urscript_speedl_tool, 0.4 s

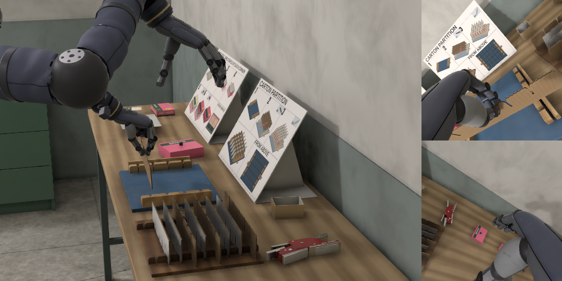R -45 326 1385, 0 100 0, 100 0 7, 96, tips 15 -12 123, 21 106 124, 4 106 125, -13 107 122, -28 104 102. L -194 646 1883, 15 98 10, -96 17 -22, 0, tips 15 -41 124, 24 -53 126, 7 -54 125, -10 -42 56, -22 -42 51. Base. Camera 789, 0 31 95, 100 1 0

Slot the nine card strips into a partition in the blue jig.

speedl(in_tool([0.000, 0.000, 0.000, 0.00, 0.00, 0.00]), a=5) # right
rq_move(0) # right
set_thumb([0.000, 0.000, 0.000]) # right
set_index([0.000, 0.000, 0.000]) # right
set_middle([0.000, 0.000, 0.000]) # right
set_ring([0.000, 0.000, 0.000]) # right
set_little([0.000, 0.000, 0.000]) # right
speedl(in_tool([-0.110, 0.005, 0.065, 0.01, -0.01, -0.01]), a=5) # left
rq_move(255) # left
set_thumb([0.000, 0.000, 0.000]) # left
set_index([0.000, 0.000, 0.000]) # left
set_middle([0.000, 0.000, 0.000]) # left
set_ring([0.000, 0.000, 0.000]) # left
set_little([0.000, 0.000, 0.000]) # left
set_base([0.000, 0.000, 0.000])
